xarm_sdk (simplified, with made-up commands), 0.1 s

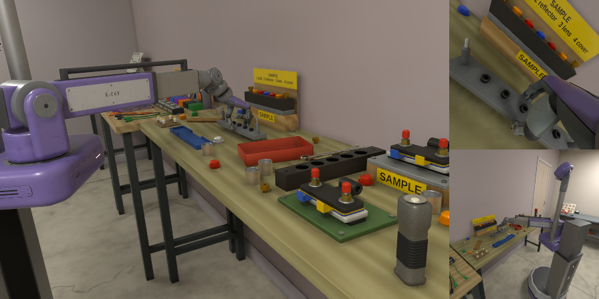R 558 566 36, 0 0 -100, 89 45 0, 46, tips 15 16 122, 23 78 123, 5 77 123, -8 30 73, -17 31 64. Base. Camera 540 -893 387, -3 96 -29, 100 1 -8
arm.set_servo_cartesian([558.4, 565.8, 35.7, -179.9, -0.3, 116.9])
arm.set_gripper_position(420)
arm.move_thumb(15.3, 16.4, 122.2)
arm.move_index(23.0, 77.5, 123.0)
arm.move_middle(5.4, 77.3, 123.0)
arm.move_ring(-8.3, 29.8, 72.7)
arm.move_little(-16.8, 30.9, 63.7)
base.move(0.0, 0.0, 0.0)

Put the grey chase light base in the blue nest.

arm.set_servo_cartesian([521.5, 564.8, 55.4, -179.7, 0.0, 116.4])
arm.set_gripper_position(288)
arm.move_thumb(18.3, 52.0, 109.8)
arm.move_index(21.6, 57.7, 119.8)
arm.move_middle(5.1, 56.2, 116.6)
arm.move_ring(-8.3, 28.8, 68.8)
arm.move_little(-15.9, 30.4, 59.8)
